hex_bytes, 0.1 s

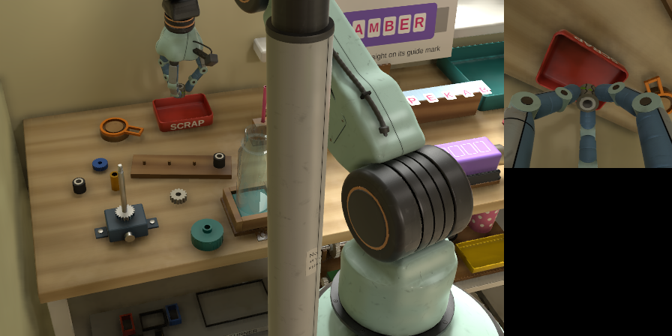R -114 799 1165, -3 100 5, -95 -1 -31, 19, tips 0 -18 146, 15 8 146, -15 9 146. Base. Camera 889, 3 66 75, 100 -5 0

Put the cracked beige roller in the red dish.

7DE7E98447F98047F4F8C800800800800800800800800800800800800
